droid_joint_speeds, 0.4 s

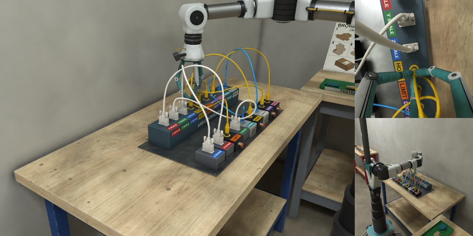R joints 94 6 -97 55 -84 86 -93, 622 80 114, 1 1 -100, 79 -62 0, 2, tips 0 -6 197, 8 4 197, -5 4 196. Torso joints 373. Base. Camera 31 1012 532, 52 -75 -41, -82 -57 0

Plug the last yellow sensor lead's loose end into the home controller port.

[0.04, 0.01, 0.02, 0.02, 0.02, 0.04, 0.01, 0.87, 0.000, -0.089, 0.026, 0.094, 0.055, 0.038, -0.096, 0.055, 0.037, 0.000, -0.001, 0.000, 0.001]
